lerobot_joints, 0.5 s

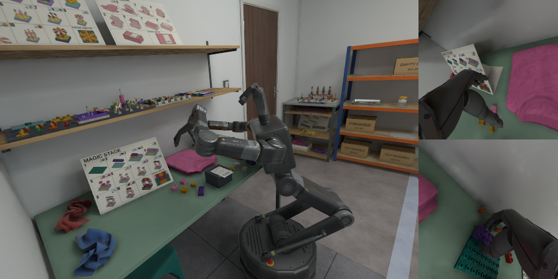R joints 64 64 -42 98 37 -98 55, 535 -499 29, -15 -16 -97, 74 -67 0, 38, tips 15 20 124, 23 74 125, 7 72 126, -10 41 66, -21 40 59. L joints 117 13 -76 91 69 -99 74, 547 -22 219, 0 0 -100, -100 0 0, 96, tips 15 12 123, 21 -106 124, 4 -106 125, -13 -107 122, -28 -104 102. Torso joints 150. Base. Camera 277 1117 648, 10 -93 -34, -99 -8 -9
{"right_j1.pos": 64.2, "right_j2.pos": 64.4, "right_j3.pos": -41.6, "right_j4.pos": 98.2, "right_j5.pos": 37.1, "right_j6.pos": -97.5, "right_j7.pos": 54.9, "right_grip.pos": 40, "right_thumb_x.pos": 15.3, "right_thumb_y.pos": 19.9, "right_thumb_z.pos": 124.4, "right_index_x.pos": 23.3, "right_index_y.pos": 73.8, "right_index_z.pos": 125.1, "right_middle_x.pos": 6.7, "right_middle_y.pos": 72.3, "right_middle_z.pos": 125.6, "right_ring_x.pos": -9.7, "right_ring_y.pos": 40.6, "right_ring_z.pos": 65.8, "right_little_x.pos": -21.4, "right_little_y.pos": 39.6, "right_little_z.pos": 59.1, "left_j1.pos": 117.5, "left_j2.pos": 13.2, "left_j3.pos": -76.1, "left_j4.pos": 91.5, "left_j5.pos": 68.6, "left_j6.pos": -98.6, "left_j7.pos": 74.1, "left_grip.pos": 100, "left_thumb_x.pos": 15.1, "left_thumb_y.pos": 12.0, "left_thumb_z.pos": 123.1, "left_index_x.pos": 21.1, "left_index_y.pos": -105.7, "left_index_z.pos": 124.2, "left_middle_x.pos": 4.0, "left_middle_y.pos": -106.2, "left_middle_z.pos": 125.3, "left_ring_x.pos": -12.5, "left_ring_y.pos": -106.9, "left_ring_z.pos": 121.6, "left_little_x.pos": -28.1, "left_little_y.pos": -104.4, "left_little_z.pos": 102.2, "t1.pos": 149.9, "forward.pos": 0.0, "left.pos": 0.0, "turn_left.pos": 0.0}

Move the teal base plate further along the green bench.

{"right_j1.pos": 63.8, "right_j2.pos": 64.5, "right_j3.pos": -41.6, "right_j4.pos": 98.2, "right_j5.pos": 36.9, "right_j6.pos": -97.2, "right_j7.pos": 55.2, "right_grip.pos": 29, "right_thumb_x.pos": 15.3, "right_thumb_y.pos": 21.7, "right_thumb_z.pos": 124.5, "right_index_x.pos": 23.3, "right_index_y.pos": 66.0, "right_index_z.pos": 125.1, "right_middle_x.pos": 6.7, "right_middle_y.pos": 66.4, "right_middle_z.pos": 124.9, "right_ring_x.pos": -9.7, "right_ring_y.pos": 40.4, "right_ring_z.pos": 65.1, "right_little_x.pos": -21.3, "right_little_y.pos": 39.6, "right_little_z.pos": 59.1, "left_j1.pos": 117.4, "left_j2.pos": 13.2, "left_j3.pos": -76.2, "left_j4.pos": 91.5, "left_j5.pos": 68.6, "left_j6.pos": -98.5, "left_j7.pos": 74.1, "left_grip.pos": 100, "left_thumb_x.pos": 15.1, "left_thumb_y.pos": 12.0, "left_thumb_z.pos": 123.1, "left_index_x.pos": 21.1, "left_index_y.pos": -105.7, "left_index_z.pos": 124.2, "left_middle_x.pos": 4.0, "left_middle_y.pos": -106.2, "left_middle_z.pos": 125.3, "left_ring_x.pos": -12.5, "left_ring_y.pos": -106.9, "left_ring_z.pos": 121.6, "left_little_x.pos": -28.1, "left_little_y.pos": -104.4, "left_little_z.pos": 102.2, "t1.pos": 149.9, "forward.pos": 0.0, "left.pos": 0.0, "turn_left.pos": 0.0}
